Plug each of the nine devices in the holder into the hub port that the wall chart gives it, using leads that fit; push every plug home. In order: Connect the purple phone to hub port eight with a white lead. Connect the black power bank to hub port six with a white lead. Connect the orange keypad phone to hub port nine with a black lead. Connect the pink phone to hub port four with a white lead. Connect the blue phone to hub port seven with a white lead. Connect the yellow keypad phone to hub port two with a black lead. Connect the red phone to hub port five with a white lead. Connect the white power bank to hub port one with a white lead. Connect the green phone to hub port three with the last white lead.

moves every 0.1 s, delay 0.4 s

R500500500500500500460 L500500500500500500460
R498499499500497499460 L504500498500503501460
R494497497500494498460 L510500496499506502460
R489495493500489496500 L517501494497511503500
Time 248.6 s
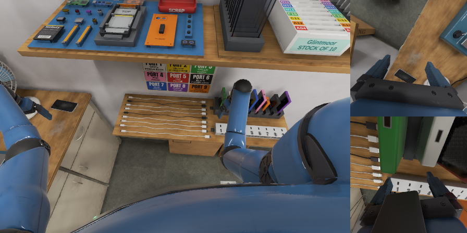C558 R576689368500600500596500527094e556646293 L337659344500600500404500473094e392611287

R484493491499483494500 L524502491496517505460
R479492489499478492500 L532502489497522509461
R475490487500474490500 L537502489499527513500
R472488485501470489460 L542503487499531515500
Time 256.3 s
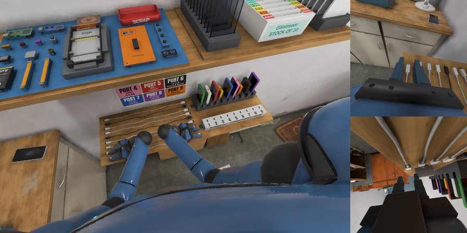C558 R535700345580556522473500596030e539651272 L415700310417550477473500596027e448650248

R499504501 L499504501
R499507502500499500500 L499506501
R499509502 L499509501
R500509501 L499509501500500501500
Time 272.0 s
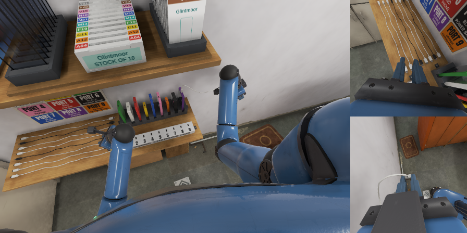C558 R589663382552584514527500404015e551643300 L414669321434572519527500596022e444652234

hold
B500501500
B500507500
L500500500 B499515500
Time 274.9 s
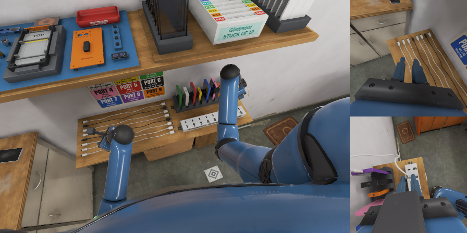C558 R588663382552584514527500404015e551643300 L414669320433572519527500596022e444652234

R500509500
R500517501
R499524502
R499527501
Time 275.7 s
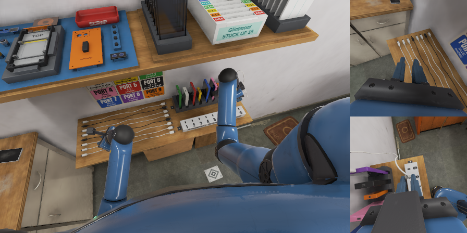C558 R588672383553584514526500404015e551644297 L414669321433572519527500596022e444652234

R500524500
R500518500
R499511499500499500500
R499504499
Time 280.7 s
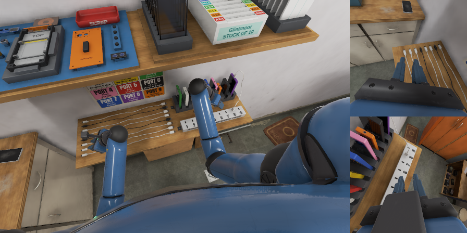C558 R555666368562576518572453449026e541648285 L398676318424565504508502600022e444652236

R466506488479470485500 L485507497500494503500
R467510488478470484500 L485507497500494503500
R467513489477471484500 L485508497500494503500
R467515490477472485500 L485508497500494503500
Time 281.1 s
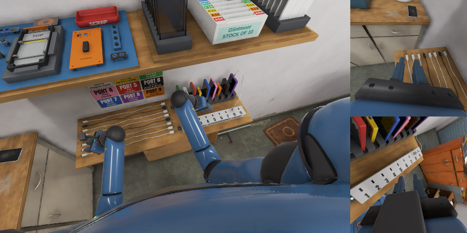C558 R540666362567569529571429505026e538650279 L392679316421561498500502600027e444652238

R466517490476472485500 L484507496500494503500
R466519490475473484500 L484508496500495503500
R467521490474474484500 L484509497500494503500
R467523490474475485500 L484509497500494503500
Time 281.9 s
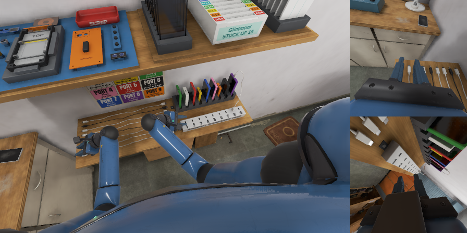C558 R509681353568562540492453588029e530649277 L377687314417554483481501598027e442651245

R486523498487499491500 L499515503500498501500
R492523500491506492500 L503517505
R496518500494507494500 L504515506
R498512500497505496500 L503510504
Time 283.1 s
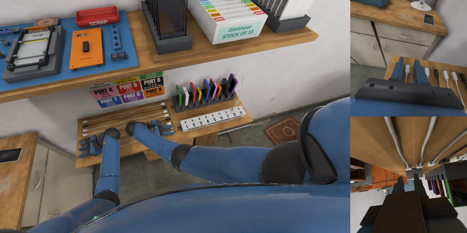C558 R496700349580556523473500596029e508637292 L375700316417550477473500596027e439649254

R500508501 L501509500
R500509501499499500500 L501510500
R500509501 L500509500
R500507500 L500507500
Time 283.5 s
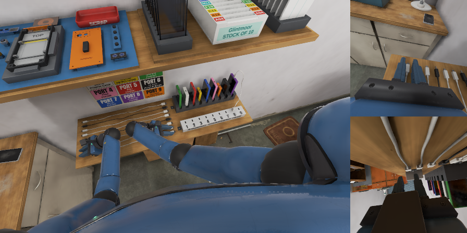C558 R496702349580556523473500596029e507636292 L375701316417550477473500596019e440649254

R500505500 L500506500
R499503500
hold
hold
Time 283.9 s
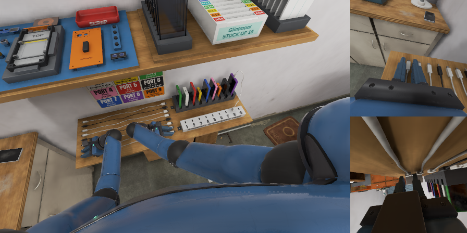C558 R496705350580556523472501596023e504634294 L375705316416550477473500596019e439649256

R500501500500500500477 L500501500499500499481
hold
hold
hold
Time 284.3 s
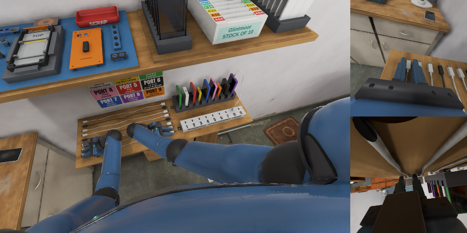C558 R495706350580556523472500596023e503633295 L375706316416550477473500596019e439648257

hold
hold
hold
hold
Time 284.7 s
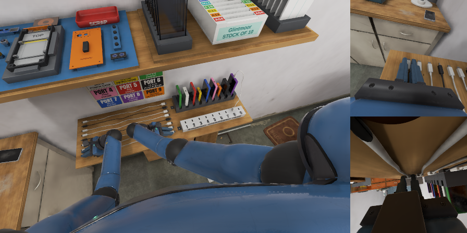C558 R495706350580556523472500596015e503633295 L375706316417550477473501596011e439648257

R501496498 L502496498
R501490497500500501500 L504490498
R502482497503500503500 L508482501501500498500
R505477495506499505500 L513476503502500495500
R507476495511499507500 L520473509503500490500
R509475496516500510500 L526472516504500485500
R511474496518501512500 L529470521505499482500
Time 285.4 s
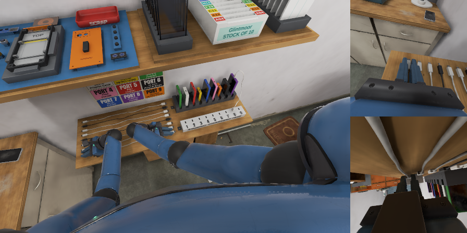C558 R496703349579557523472499596015e509638290 L376703316417551477473501596011e440649254

R513471496520503512500 L534467527506499478500
R515470496522506512500 L539465532508501476500
R516471496522509512500 L543466535513504477500
R517473496520510511500 L545469537517505478500
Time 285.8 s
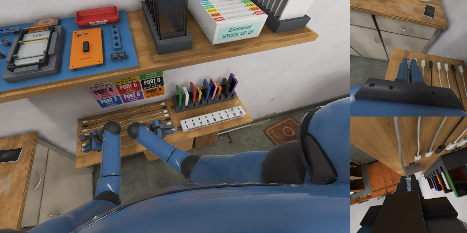C558 R498692348570562535473477594015e523647279 L386691321428566480474500596011e441649255

R518476496518510510500 L547472537518505479500
R519478496517510509500 L551475538518504479500
R520482498515511508500 L554480536514502478500
R521485499514511507500 L555483536510501477500
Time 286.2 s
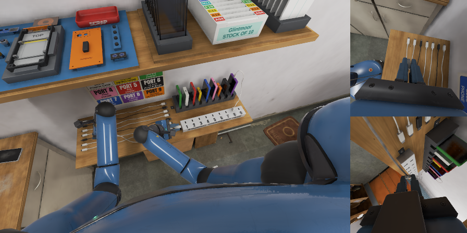C558 R505679345562561548490445583015e535650270 L404676335454589495477493597011e440647263

R521487500512511507500 L556486535505500478500
R522489500511511506500 L557489533500500479500
R522492500510511505500 L558492532496501480500
R522493500509511505500 L558493531493501482500
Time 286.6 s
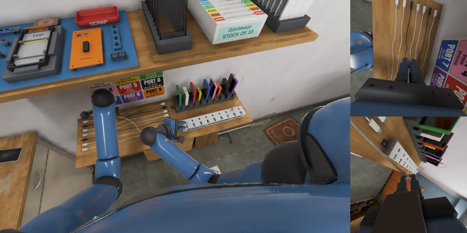C558 R514670344562557553511426567015e541652266 L427666351485597519476478595011e441644270

R521493500509511505500 L557494529492501484500
R522494500509510505500 L556494529494502485500
R521494500510509505500 L556494531499501485500
R519494501510507504500 L552494529502500486500
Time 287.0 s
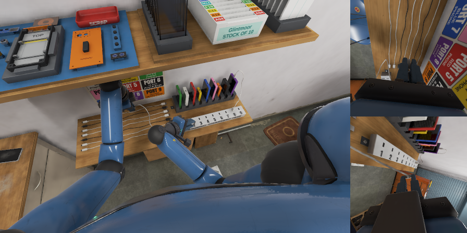C558 R524666344566555552528418550015e545652264 L452661366515597517472488595011e444635285

R516495501509505504500 L543495524503499488500
R512496500507503503500 L533495519503499491500
R508497500505502502500 L522497513503500494500
R504498500 L513499508502499496500
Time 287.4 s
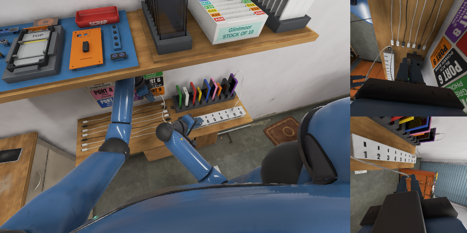C558 R533663344569553549541415533015e549652260 L477659378537593510473500596011e450625297

R501499500501501500500
hold
L500500500
hold
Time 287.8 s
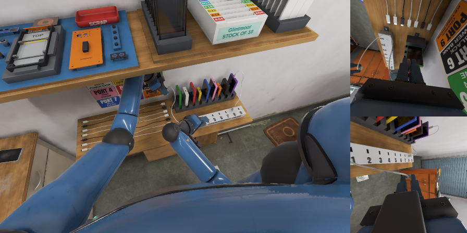C558 R538662344569551551546414523015e551652258 L490657386547587513473500596011e452621300

hold
B500499500
B500494500
B501485500
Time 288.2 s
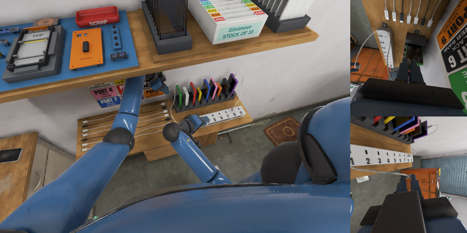C558 R538662344570550551546414522015e551652258 L491657386548587514473500596011e453621300

B502476500
B502469500
B502462500
B503455501
B503450501
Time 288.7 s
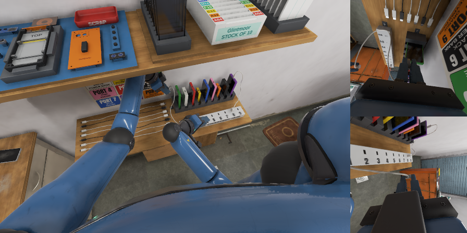C558 R539661345570550551546414522015e554652260 L491657387548586514472500596011e456621302

B503447501
B504444500
B504443500
B503444501
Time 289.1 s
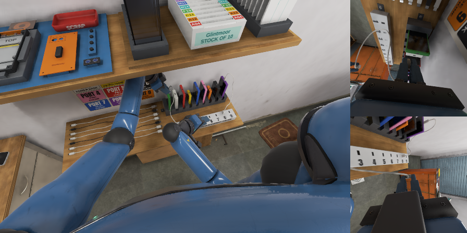C558 R538662344570550551546414522015e554652259 L491657386548587514472500596011e456621301

B503445501
B504448500
B503454500
B502460501
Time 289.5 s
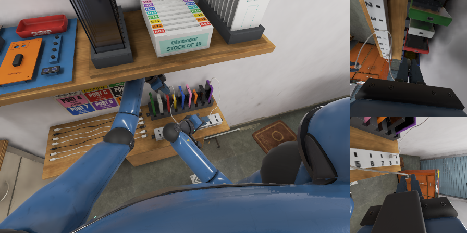C558 R538662344570550551546414522015e554652259 L491657386548587514472500596011e456621301

B502466501
B502474500
B501483500
B501491500
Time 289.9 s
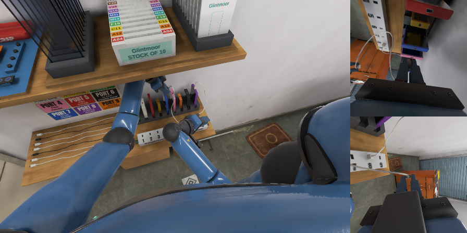C558 R538662344570551551546414522015e551652259 L490657386548587514472500596011e453621300

hold
hold
hold
hold
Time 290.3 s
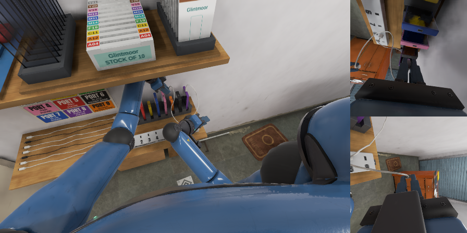C558 R538662344570551551546414522015e550652258 L490657386548587514472500596011e452621300

hold
hold
hold
hold
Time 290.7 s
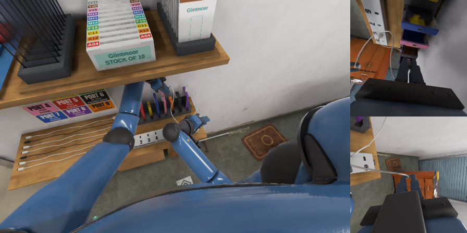C558 R538662344570550551546414522015e551652259 L491657386548587514472500596011e454621300

hold
hold
L503499501
L509498504
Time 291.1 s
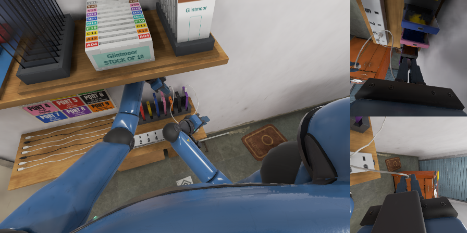C558 R538662344570551551546414522015e550652258 L491657386548587514472500596011e452621300

L516496507
L521497509
L523503510
L521510509
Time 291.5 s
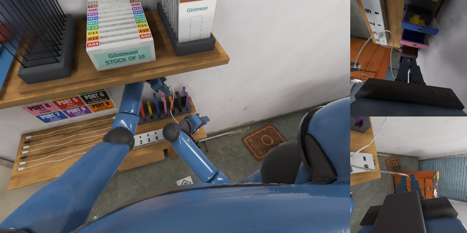C558 R538662344570550551546414522015e551652258 L492657387548587514472500596011e454620301

L512517506
L504521502
L500518500
L499511499
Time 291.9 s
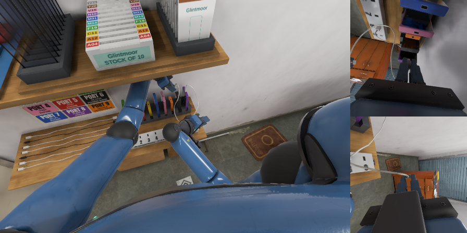C558 R538662344570550551546414522015e550652258 L501658391548587513473500596011e458613305

L499505499
L500501500
hold
hold
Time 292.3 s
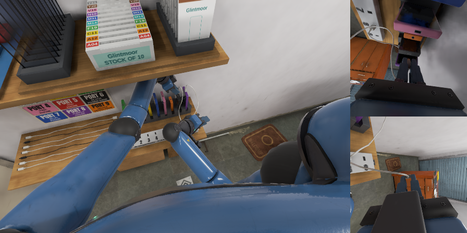C558 R538662344570550551546414522015e551652258 L503666392548587514473500596011e459613305

hold
hold
L499499500
hold
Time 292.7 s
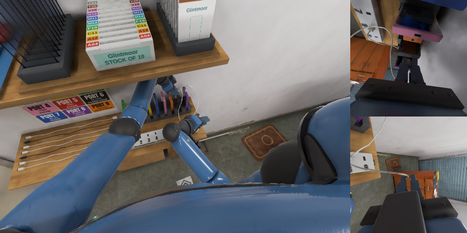C558 R538662344570550551546414522015e551652258 L503667392548587514472500596011e459613305

hold
hold
L500502499500501500500
L500505499
L500506500
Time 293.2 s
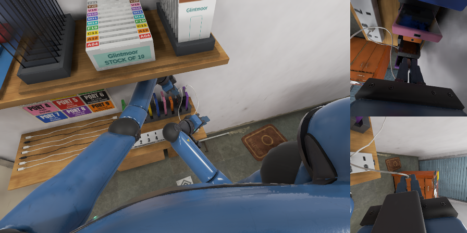C558 R538662344570550551546414522015e551652258 L503666392548587514472500596011e459613305

L500505500
L500505500
L500506499500500501500
L500507499
L500510499
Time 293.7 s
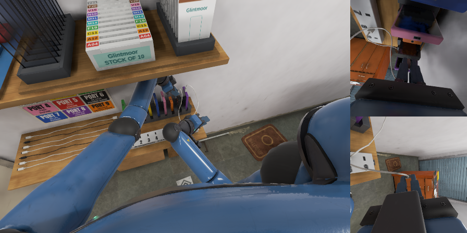C558 R538662344570550551546414522015e551652258 L503669392548587513473500596011e459612306

L500512499
L500514499
hold
hold
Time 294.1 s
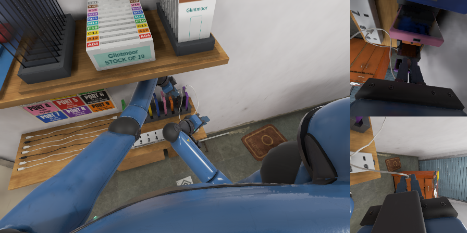C558 R538662345570550551546414522015e551652259 L503669393548587514473499596011e459612307

hold
hold
L499505499
L499502499499500501510
